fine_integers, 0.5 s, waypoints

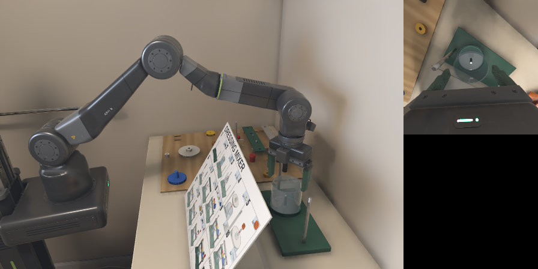R 718 -246 118, 0 0 -100, 50 -87 0, 100. Base. Camera 332 -893 632, 19 88 -44, 97 -23 -5
71846,-24613,11777,30353,8090,18,10044,0,0,0

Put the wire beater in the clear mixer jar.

71516,-17340,18777,30352,8090,28,6044,-46,15,-1
